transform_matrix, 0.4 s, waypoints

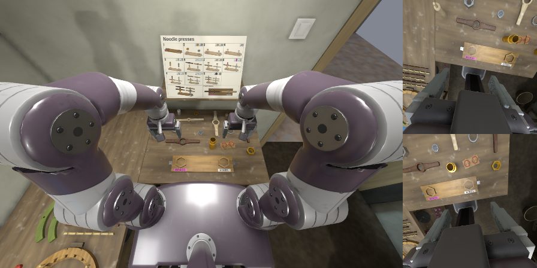R 339 -152 368, 4 0 -100, 0 -100 0, 94. L 337 147 369, 5 -1 -100, 0 -100 1, 94. Base. Head 0 57. Camera 12 0 875, 54 0 -84, 0 -100 0
right matrix: 0.999 -0.003 0.040 0.339 -0.003 -1.000 -0.003 -0.152 0.040 0.003 -0.999 0.368; gripper: 0.094
left matrix: 0.999 -0.001 0.053 0.337 -0.001 -1.000 -0.005 0.147 0.053 0.005 -0.999 0.369; gripper: 0.094
base: 0.000 0.000 0.000
head: 0.001 0.994

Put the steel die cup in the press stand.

right matrix: 0.999 -0.003 0.043 0.339 -0.003 -1.000 -0.003 -0.152 0.043 0.003 -0.999 0.268
left matrix: 0.999 -0.001 0.054 0.337 -0.001 -1.000 -0.005 0.147 0.054 0.005 -0.999 0.268
head: -0.001 0.993
